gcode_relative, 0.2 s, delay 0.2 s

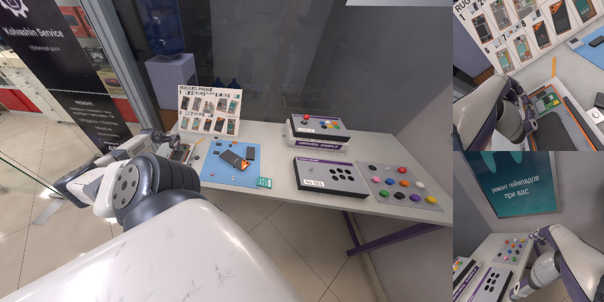R 529 -133 417, 58 58 -57, 73 -68 7, 96, tips 15 -12 123, 21 106 124, 4 106 125, -13 107 122, -28 104 102. L 198 769 43, 16 0 -99, -68 -73 -11, 3, tips 18 -34 106, 18 -58 109, 6 -44 65, -10 -43 58, -22 -41 52. Base. Head 57 46. Camera 93 68 672, 37 58 -72, 84 -54 0

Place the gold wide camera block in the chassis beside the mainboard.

T2 G91 G1 X0.0 Y0.0 Z0.0 A0.0 B0.0 C0.0 S0.0
T2 M100 (thumb) -0.2 2.0 1.1
T2 M100 (index) 0.3 -1.9 0.4
